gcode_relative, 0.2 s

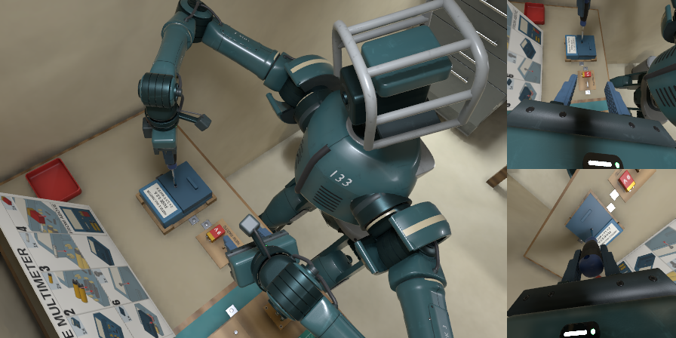R 408 -193 216, 0 1 -100, 32 95 1, 33. L 347 91 297, 1 -71 -71, -100 0 -1, 52. Base. Camera 496 311 970, -29 -44 -85, -91 41 10

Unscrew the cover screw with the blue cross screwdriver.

T1 G91 G1 X0.4 Y-0.3 Z0.1 A-0.1 B-0.3 C23.6 S0.3
